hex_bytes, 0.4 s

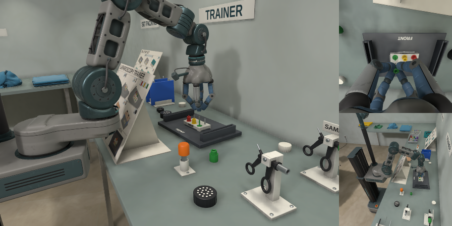R 101 275 932, 5 100 6, 24 -7 97, 11, tips 0 -13 157, 16 0 157, 0 16 157, -14 0 157. Base. Camera 390, -1 30 95, 100 5 0

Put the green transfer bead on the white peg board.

8007DC978800800800FFF800800800800800800800800800800800800800800800
